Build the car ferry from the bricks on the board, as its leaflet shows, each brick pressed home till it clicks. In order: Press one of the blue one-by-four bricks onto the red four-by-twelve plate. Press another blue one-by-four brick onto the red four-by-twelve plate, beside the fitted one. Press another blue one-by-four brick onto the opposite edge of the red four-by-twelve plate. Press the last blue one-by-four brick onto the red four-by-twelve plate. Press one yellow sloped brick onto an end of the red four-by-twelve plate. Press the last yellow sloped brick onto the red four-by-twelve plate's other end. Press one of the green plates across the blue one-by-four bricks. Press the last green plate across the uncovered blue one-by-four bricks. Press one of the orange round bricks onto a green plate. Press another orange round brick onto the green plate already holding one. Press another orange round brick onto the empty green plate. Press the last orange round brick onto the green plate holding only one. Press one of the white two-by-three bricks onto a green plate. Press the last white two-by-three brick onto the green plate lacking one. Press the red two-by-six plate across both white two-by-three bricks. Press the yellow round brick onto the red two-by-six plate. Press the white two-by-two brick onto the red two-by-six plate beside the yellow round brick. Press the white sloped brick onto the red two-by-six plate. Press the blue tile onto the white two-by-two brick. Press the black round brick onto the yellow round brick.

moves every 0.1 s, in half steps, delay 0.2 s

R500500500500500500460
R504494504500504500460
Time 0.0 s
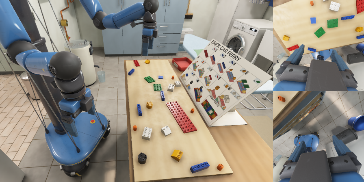C538 R455606338500600500466500406094e392561386 L519584452500600500466500406094e450551484

R513482511500508500460
R536480528500520500460
R563484550500538500460
R584490567500552500470
R598494576500560500500
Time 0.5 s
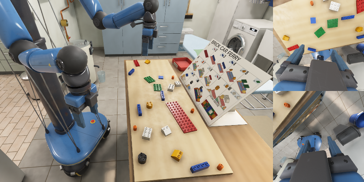C538 R461603343500600500454500411054e395560386 L519584452500600500466500406094e450551484

R601498580500562500500
R601500580500562498500
R599500578500564498500
R599500578500562498500
R586514567502554498500
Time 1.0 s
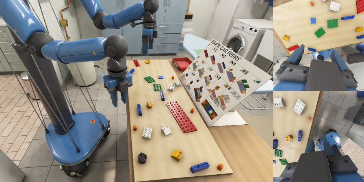C538 R488603364499600499413499451031e411554389 L519585452500600500466500406094e450551484

R565534550502542498500
R540538530500526498500
R517530513500510498500
R502518502
hold
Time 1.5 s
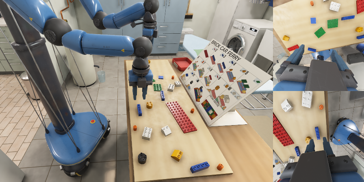C538 R507609378499600500401499488031e428542393 L519585452500600500466500406094e450551484

R498500498 L498498500
hold
hold
R500506500 L500506500
R500520500e500518500 L500518500e500518500
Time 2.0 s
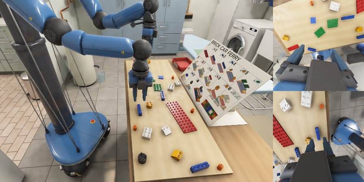C538 R507611378500600500401500488031e429542393 L519584452500600500466500406094e450551484

R500534500e500536500 L498534500e500536500
R500544500e500544500 L500544500e500544500
R500542500e500542500 L500544500e500542500
R500536500e500542500 L500536500e500540500
R500522500e498532500 L500520500e502528500
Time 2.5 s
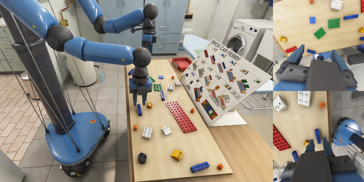C538 R507619378500600500401500488031e429548393 L519593452500600500466500406094e450558484

hold
hold
hold
hold
hold
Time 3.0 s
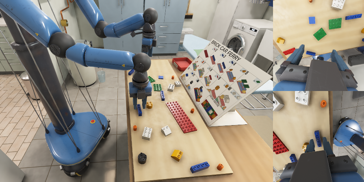C538 R507623378500600500401500488031e429555393 L519597452500600500466500406094e451564484

R502514502500502500500
R502528504
R502526502
R500518500
R498510500
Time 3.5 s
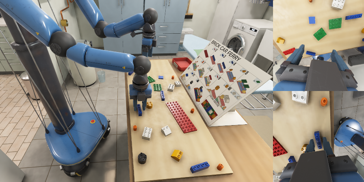C538 R507628378500600500401500489031e430553393 L519597452500600500466500406094e451564484

hold
hold
hold
R500500500500500500469 L494500504498500494500
R500498500 L488500505495500490500
R500484500 L475500511495500490500
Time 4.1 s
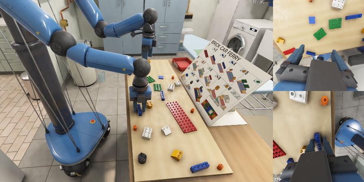C538 R507629378500600500401500489031e430553393 L519597452500600500466500406094e451563484

R498470500 L465498516497500490500
R498458502 L469500514496500494500
R498452502 L481500509498500498500
R500466500
R502486498 L498500500500500500500
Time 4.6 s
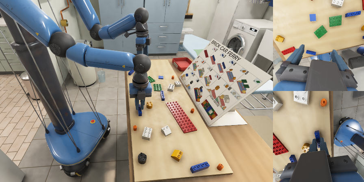C538 R507623378500600500401500489007e429554393 L513597455509600496466499406094e441570489

L500500500
hold
hold
hold
hold
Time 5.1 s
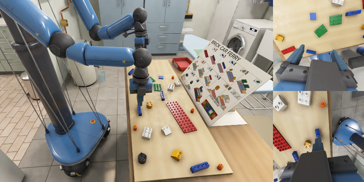C538 R507619378500600500401500489000e429555393 L512597455509599495466499406094e440570489

L500500500
B500499504
B500496510
B501493517
B501490524
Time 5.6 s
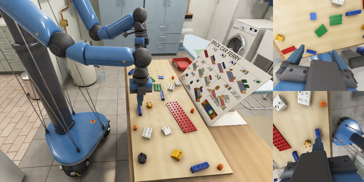C538 R507619379500600500401500488000e429555393 L512597456509599496466499406094e440570490

B502488532
B502485538
B502482544
B502480550
B503479556
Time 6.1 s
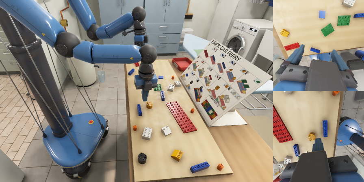C538 R514619388500600500402500478000e435555394 L510597465510599497476499403094e435570491

B504477561
B504474566
B504473570
B505472573
B505470575
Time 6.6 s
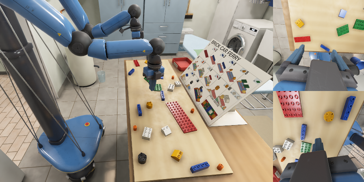C538 R525619410500600500410500457000e446555398 L504597485510599499498499400094e425570493

B505469578
B505469580
B506469581
B505469582
B505469581
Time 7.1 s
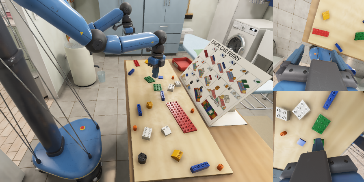C538 R532619445500600500429500430000e462555410 L488597509510599502531499405094e409570491

B505469580
B506469579
B505470577
R500500500 B504472574
B504473570
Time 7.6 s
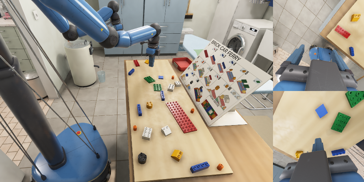C538 R527619480500600500454500411000e472555424 L465597527509599505559499419094e396570485

B504474566
B504476563
B503478557
B503480552
B503482546
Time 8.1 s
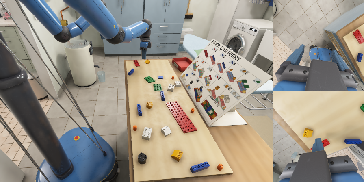C538 R516619504500600500477500403000e475555435 L445597535508599507576499436094e389570479

B502484540
B501487533
B501490526
B501493519
B501495512
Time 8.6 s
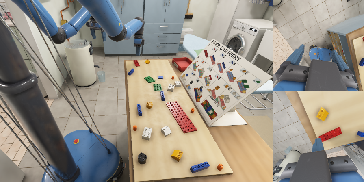C538 R505619519500600500494500400000e477555444 L430597537506599508586499450094e384570473

B500498505
hold
hold
hold
B500500497
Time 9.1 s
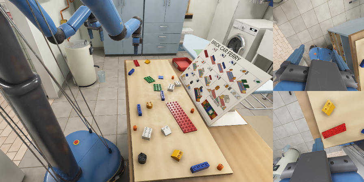C538 R502619522500600500498500400000e477555447 L427597538506599509588499453094e383570471

B499501487
B498502473
B497502459
B497503448
B496504439
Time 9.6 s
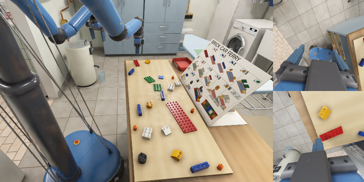C538 R507619518500600500493500400000e478555443 L432597537506599508586499449094e386570472

B496504433
B496504431
B496504432
B496504436
B497503444
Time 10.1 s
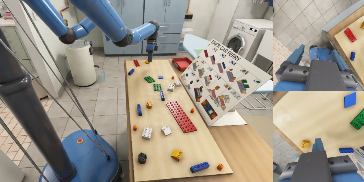C538 R530619488500600500470500405000e485555423 L462597524508599507572499430094e401570472

B497502455
B498502468
B499501483
hold
hold
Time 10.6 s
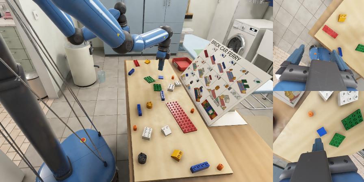C538 R543619460500600500452500412000e486555405 L483597509509599505557499418094e414570470

hold
hold
hold
R497490490500494500531
R489480479500484500500
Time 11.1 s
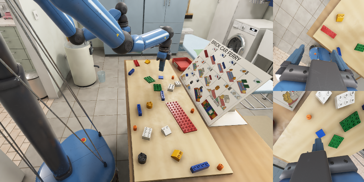C538 R544619459500600500451500413000e486555404 L484597508509599505556499417094e415570470

R477482453500464500500
R466486426500442500500
R458492407500428500500
R454498397500422500500
R452502393498418500500
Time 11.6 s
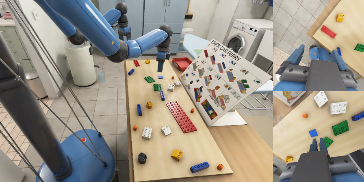C538 R539615449500600500477500403019e480563396 L484597508509599505556499417094e415570470

R452502395498418500500
R452502397498418502500
R452502397498420502500
R452502395498420500500
R452502393498418500500
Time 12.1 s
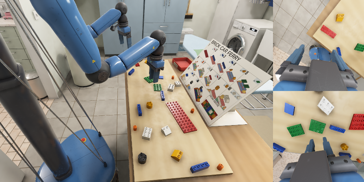C538 R526614421500600501551501414031e462575376 L484597508509599505556499417094e415570470

R454502395498418500500
R454506397498420500500
R456524403498424500500
R461542416498434500500
R473540442498456500500
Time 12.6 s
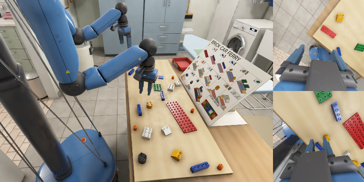C538 R512616389500600501598500482031e438579360 L484597508509599505556499417094e415570470

R486528471498476500500
R495514488
hold
hold
hold
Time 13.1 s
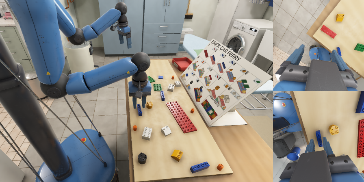C538 R506623379500600500599500511031e430578359 L484597508509599505556499417094e415570470

R504510498
R506522496
R504526496
R500524498
R498514500
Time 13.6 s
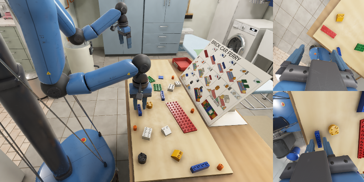C538 R507626378500600500599500511031e430578359 L484597508509599505556499417094e415570470

hold
R500500500
hold
R500500500500500500469
hold
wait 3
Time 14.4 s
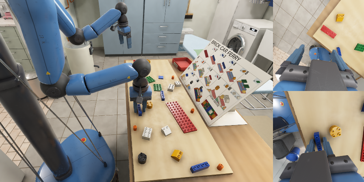C538 R507629378500600500599500511031e430578359 L484597508509599505556499417094e415570470

hold
hold
hold
R500496500
R502486500
R508474500
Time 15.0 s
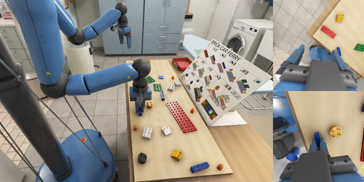C538 R507629378500600500599500511014e430578359 L484597508509599505556499417094e415570470

R534464500500496500500
R564464498500492502500
R602478498500490502500
R630494498500488500500
R632506498500488500500
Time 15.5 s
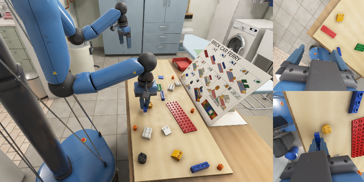C538 R518621378500600500599500515014e445579362 L484597508509599505556499417094e415570470

R618512499500488498500
R578516499500492498500
R538516498
R512508499
R502500500
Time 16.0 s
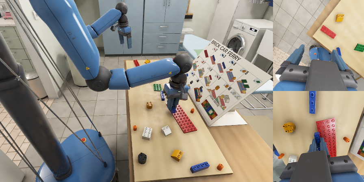C538 R546624377499600500597501524014e468575365 L484597508509599505556499417094e415570470

R500500500
hold
R500502500500498500500
hold
R498502500
